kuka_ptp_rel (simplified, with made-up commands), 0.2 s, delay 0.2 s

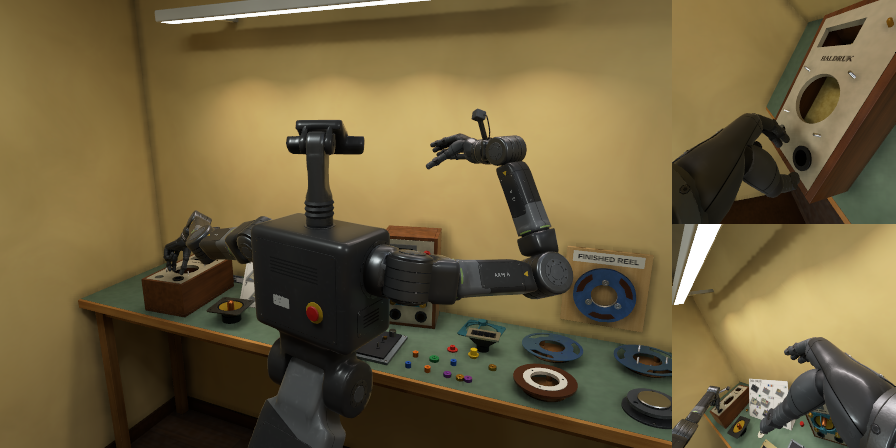R joints 78 34 -23 106 -82 67 -120, 395 -51 641, -24 89 -40, 87 37 31, 96, tips 15 -12 123, 21 106 124, 4 106 125, -13 107 122, -28 104 102. L joints 22 72 7 33 21 -70 33, 180 902 170, -32 1 -95, -2 -100 0, 48, tips 15 -16 124, 24 -78 126, 6 -78 125, -10 -40 66, -22 -40 58. Torso joints 368. Base. Camera -841 -747 836, 74 62 -26, 64 -77 -2

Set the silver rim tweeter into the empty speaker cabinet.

L: PTP_REL {A1 0.27, A2 0.15, A3 -0.05, A4 -0.09, A5 -0.02, A6 -0.09, A7 -0.23}
L: SET_little({little_x -0.4, little_y 1.1, little_z 0.7})
